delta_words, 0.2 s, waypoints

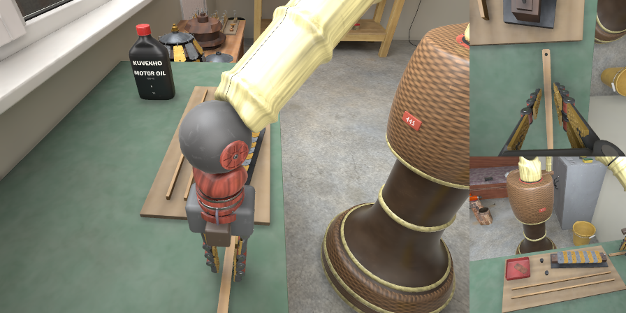R -25 469 260, 0 100 0, 100 0 -9, 28. Camera 504, -1 65 76, 100 2 0

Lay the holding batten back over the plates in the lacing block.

R up 1 away 2
